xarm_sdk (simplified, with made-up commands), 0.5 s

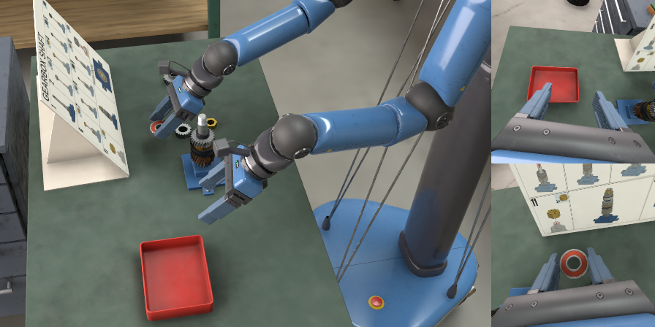R 672 -39 70, 67 6 -74, 9 -100 0, 49. L 614 309 188, 66 -11 -74, -17 -99 0, 74. Base. Camera 740 1128 1155, -16 -67 -72, -98 21 3
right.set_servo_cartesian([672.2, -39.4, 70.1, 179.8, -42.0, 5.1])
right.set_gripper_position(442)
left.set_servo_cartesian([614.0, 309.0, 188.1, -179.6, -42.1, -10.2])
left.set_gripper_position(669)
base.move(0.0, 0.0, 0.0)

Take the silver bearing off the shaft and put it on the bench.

right.set_servo_cartesian([676.8, -45.1, 21.0, 179.9, -42.1, 5.1])
right.set_gripper_position(568)
left.set_servo_cartesian([614.0, 309.2, 188.1, -179.6, -42.2, -10.2])
base.move(0.1, 0.0, 0.0)
